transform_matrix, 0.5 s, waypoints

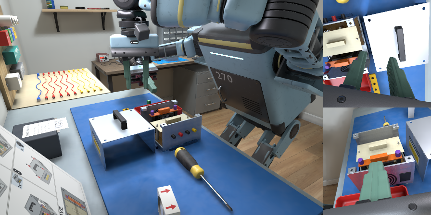R 466 -34 134, -1 93 -37, 100 1 0, 0. L 575 97 205, 0 0 -100, 91 -41 0, 32. Base. Camera 768 583 365, -44 -80 -40, -88 48 -1
right matrix: -0.005 1.000 -0.007 0.466 0.372 0.009 0.928 -0.034 0.928 0.002 -0.372 0.134; gripper: 0.000
left matrix: 0.411 0.912 0.003 0.575 0.912 -0.411 -0.001 0.097 0.000 0.003 -1.000 0.205; gripper: 0.032
base: 0.000 0.000 0.000

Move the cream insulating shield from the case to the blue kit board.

right matrix: -0.005 1.000 -0.007 0.466 0.372 0.008 0.928 -0.034 0.928 0.002 -0.372 0.134
left matrix: 0.833 0.553 -0.001 0.508 0.553 -0.833 0.001 0.097 -0.001 -0.001 -1.000 0.180
